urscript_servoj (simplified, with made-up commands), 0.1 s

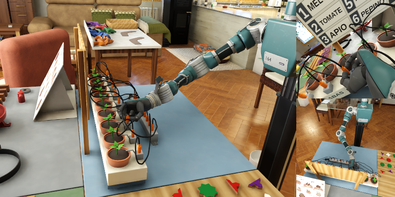R joints 49 20 -60 66 -10 -22 139, 768 16 916, 52 78 -35, 84 -54 3, 0, tips 18 35 107, 19 57 108, 7 45 63, -10 43 56, -22 42 51. Torso joints 716. Base. Camera 998 841 1414, -32 -85 -42, -94 33 5
servoj([0.8532, 0.3416, -1.0437, 1.1446, -0.1774, -0.3792, 2.4273])
rq_move(254)
set_thumb([0.018, 0.035, 0.107])
set_index([0.019, 0.057, 0.108])
set_middle([0.007, 0.045, 0.063])
set_ring([-0.010, 0.043, 0.056])
set_little([-0.022, 0.042, 0.051])
set_torso([0.716])
set_base([0.000, 0.000, 0.0000])

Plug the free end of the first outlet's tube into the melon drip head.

servoj([0.8458, 0.3349, -1.0363, 1.1315, -0.1897, -0.3692, 2.4290])
set_thumb([0.020, 0.056, 0.093])
set_index([0.022, 0.038, 0.095])
set_ring([-0.010, 0.044, 0.055])
